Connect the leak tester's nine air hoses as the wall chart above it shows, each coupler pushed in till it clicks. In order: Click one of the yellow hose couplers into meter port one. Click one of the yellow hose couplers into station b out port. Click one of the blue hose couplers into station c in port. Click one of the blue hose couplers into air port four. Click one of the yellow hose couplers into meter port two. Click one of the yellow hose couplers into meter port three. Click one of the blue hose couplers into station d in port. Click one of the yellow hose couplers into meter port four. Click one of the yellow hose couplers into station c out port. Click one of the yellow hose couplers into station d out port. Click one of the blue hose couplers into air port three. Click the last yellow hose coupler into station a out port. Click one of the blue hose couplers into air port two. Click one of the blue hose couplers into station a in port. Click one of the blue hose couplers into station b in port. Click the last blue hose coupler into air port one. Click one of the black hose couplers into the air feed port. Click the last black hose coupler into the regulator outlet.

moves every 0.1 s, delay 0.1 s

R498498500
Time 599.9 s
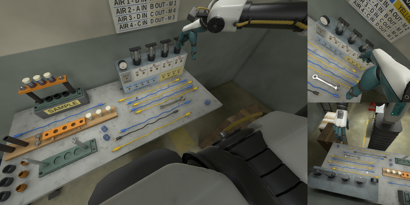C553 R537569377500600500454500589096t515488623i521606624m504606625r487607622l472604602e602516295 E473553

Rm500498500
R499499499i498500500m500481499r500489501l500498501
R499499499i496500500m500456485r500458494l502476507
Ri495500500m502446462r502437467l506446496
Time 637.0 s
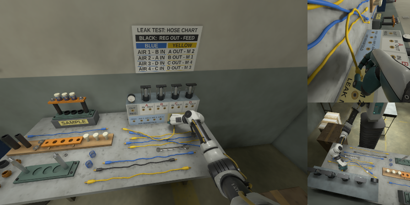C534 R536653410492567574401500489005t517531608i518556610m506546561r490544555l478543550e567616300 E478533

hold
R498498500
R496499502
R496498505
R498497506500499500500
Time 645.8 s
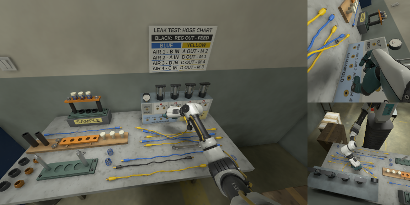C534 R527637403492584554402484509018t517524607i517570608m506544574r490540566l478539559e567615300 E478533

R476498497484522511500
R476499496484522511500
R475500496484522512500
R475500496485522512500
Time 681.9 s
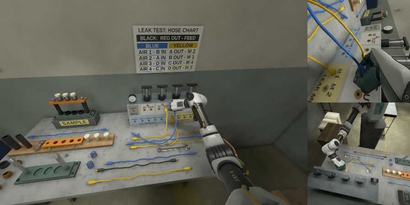C534 R536628414492577564400495493000t520540605i520550606m507546562r490543556l478542550e566606310 E478533

Rt502523484i505481485
Rt502525481i505479482
Rt503525480
Rt502524482i505480483m500499501
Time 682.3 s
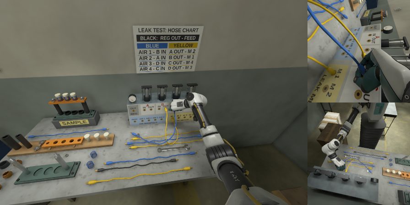C534 R536628414492577564400495493000t519541606i519550607m507546562r490543556l478542550e566606310 E478533

Rt502523482
R500497497t502522483i505481484r500500501
R500497494t502521485i504482486m500499502l500499501
R501497489t502520486i504483487
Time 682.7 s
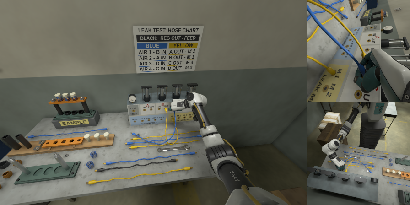C534 R536628414492577564400495494000t519541606i519550607m507545562r490543556l478542550e566606310 E478533

R502497483t501516489i503486490
R505499480499500500500t501514490i503488491
R509503480499501500500t501515490i503487491l501500501
R515509486499502499500t501516489i503486490
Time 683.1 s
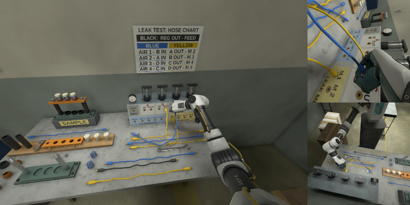C534 R537628408492577563400495494000t519541607i519550608m507545563r490543557l478541551e572608305 E478533

R522515491498504499500
R525519495498505499500
R527522496498506499500
R528522496498506498500
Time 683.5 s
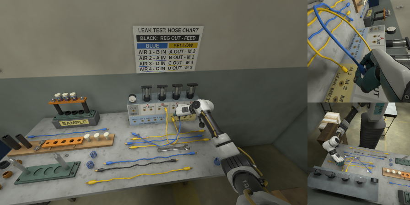C534 R545634405496579562400496499000t519541607i519550608m507545563r490543557l479541552e579609300 E478533

R528521495498505498500
R528521495498505498500
R528522496498506499500
R524522496498505499500
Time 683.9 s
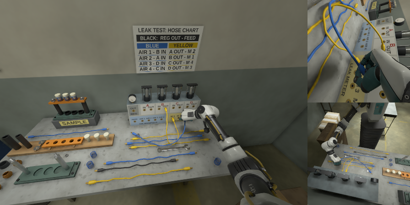C534 R557644403502580559400498506000t519541607i519550608m507545563r490543557l479541552e584608296 E478533

R520524496498504499500
R513526497499503499500
R506527498
R501524499
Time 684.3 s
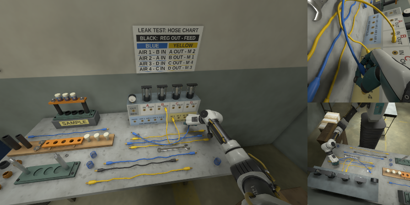C534 R566654402507582557401499513000t519541607i519550608m507545563r490543557l479541552e584609295 E478533

R499518499
R499511499
R500506499
hold
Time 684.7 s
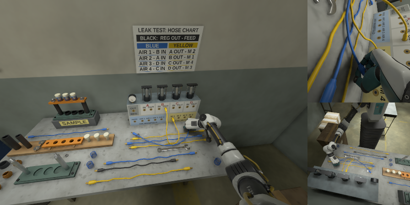C534 R567663402507582557401500513000t519541607i519550608m507545563r490543557l479541552e581611295 E478533

hold
R499498498
hold
hold
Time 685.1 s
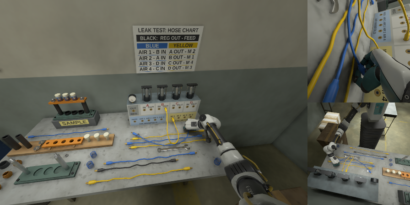C534 R567664402507582557401500513000t519541607i519550608m507545563r490543557l479541552e581611296 E478533

hold
hold
hold
Rt501515490i503488491m500500502r500499500
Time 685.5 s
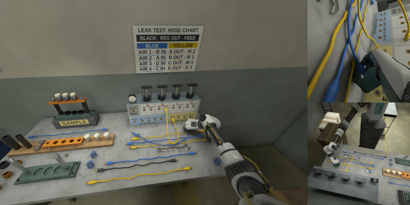C534 R567664402507582557401500513000t519541607i519550608m507545563r490543557l479541552e581611296 E478533

Rt499505495i501498496r500498503l500500502
Rt498491499i498512499m500499507r500499503l500499504
Rt498485499i498519500m500499510r500498507l501498506
Rt497482502i497518501m500499509l500498505
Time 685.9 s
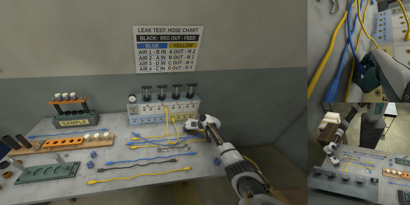C534 R567664402507582557401500513000t519539606i519554607m507545564r490542559l478541554e581611296 E478533

Rt498487502i498511501m499500506r500500503l500499503
Rt499495500i499503500r500500502l500500502
Rt500500499m500500501
Rt500502499i500499500
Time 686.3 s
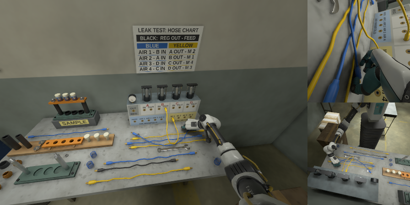C534 R567664402507582557401500513021t516521607i517572608m506544575r490541565l478539559e581611296 E478533

Ri500499500
Rt500501500
hold
hold
